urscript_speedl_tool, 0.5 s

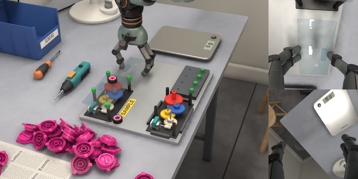R 213 519 1384, 0 100 0, -83 0 -55, 126, tips 0 -75 146, 12 74 147, -12 74 147. L -27 705 1084, 0 100 0, -92 0 40, 60, tips 0 41 145, 12 -36 147, -12 -36 146. Base. Camera 735, -2 59 81, 100 4 0

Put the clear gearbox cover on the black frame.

speedl(in_tool([-0.001, 0.001, 0.001, 0.00, 0.00, 0.00]), a=5) # right
rq_move(0) # right
set_thumb([0.000, 0.000, 0.000]) # right
set_index([0.000, 0.000, 0.000]) # right
set_middle([0.000, 0.000, 0.000]) # right
speedl(in_tool([0.029, -0.032, -0.148, 0.00, 0.00, 0.00]), a=5) # left
rq_move(163) # left
set_thumb([0.000, 0.000, 0.000]) # left
set_index([0.000, 0.000, 0.000]) # left
set_middle([0.000, 0.000, 0.000]) # left
set_base([0.000, 0.000, 0.000])
